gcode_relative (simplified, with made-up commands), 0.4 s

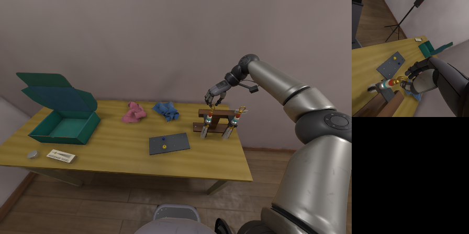R 542 -156 312, 0 -1 -100, -21 98 -1, 15, tips 13 26 104, 18 53 105, 3 54 105, -10 54 102. Base. Camera 131 3 693, 65 3 -76, 5 -100 0

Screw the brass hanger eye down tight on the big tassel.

G91 G1 X-0.5 Y2.1 Z-1.4 A-0.1 B-0.1 C-46.3 S9.1
M100 (thumb) -0.1 -0.2 0.6
M100 (index) 0.0 -3.8 0.6
M100 (middle) 0.0 1.4 0.2
M100 (ring) 0.0 -5.8 0.1
